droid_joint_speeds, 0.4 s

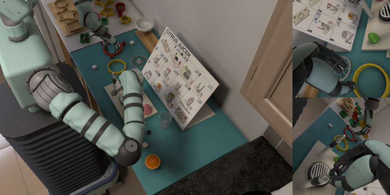R joints 35 67 -43 132 99 -68 1, 319 -148 996, 1 1 -100, 17 99 1, 15, tips 12 25 104, 18 52 105, 3 52 105. L joints 97 60 -130 124 16 -32 109, 391 162 931, -1 0 -100, -76 64 0, 28, tips 13 -19 104, 18 -59 105, 3 -59 105. Torso joints 334. Base. Camera 33 -878 1999, 28 52 -81, 88 -48 -1

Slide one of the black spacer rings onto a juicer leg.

[0.00, -0.04, -0.06, -0.05, -0.02, -0.03, -0.01, 1.00, 0.000, 0.000, 0.000, 0.000, 0.000, 0.000, 0.000, 0.000, 0.000, 0.00, 0.00, 0.00, 0.00, 0.00, 0.00, 0.00, 0.66, 0.000, 0.000, 0.000, 0.000, 0.000, 0.000, 0.000, 0.000, 0.000, 0.000, 0.000, 0.000, 0.000]
